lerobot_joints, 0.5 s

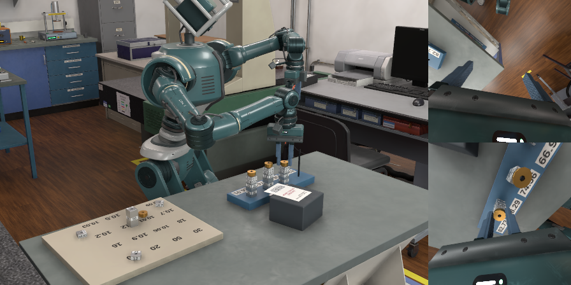R joints 67 43 -64 103 -104 103 132, 459 -198 100, 0 1 -100, -97 -22 0, 25. L joints 109 48 -94 118 -74 92 -110, 381 169 210, 0 0 -100, 0 100 0, 110. Torso joints 404. Base. Camera 878 -1665 678, -39 86 -32, 91 41 -1
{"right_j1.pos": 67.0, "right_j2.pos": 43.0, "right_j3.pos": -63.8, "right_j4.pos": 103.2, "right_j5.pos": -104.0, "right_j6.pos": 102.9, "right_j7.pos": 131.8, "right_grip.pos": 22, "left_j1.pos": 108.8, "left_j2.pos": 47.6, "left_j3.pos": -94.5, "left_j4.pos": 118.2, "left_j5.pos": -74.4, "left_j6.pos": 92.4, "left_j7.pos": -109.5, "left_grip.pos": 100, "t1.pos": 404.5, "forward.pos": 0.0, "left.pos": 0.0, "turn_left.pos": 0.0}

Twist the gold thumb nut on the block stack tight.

{"right_j1.pos": 65.2, "right_j2.pos": 42.3, "right_j3.pos": -61.2, "right_j4.pos": 103.1, "right_j5.pos": -105.3, "right_j6.pos": 104.4, "right_j7.pos": 168.1, "right_grip.pos": 36, "left_j1.pos": 108.7, "left_j2.pos": 47.7, "left_j3.pos": -94.6, "left_j4.pos": 118.3, "left_j5.pos": -74.6, "left_j6.pos": 92.3, "left_j7.pos": -109.5, "left_grip.pos": 100, "t1.pos": 405.4, "forward.pos": -0.1, "left.pos": -0.2, "turn_left.pos": 0.0}
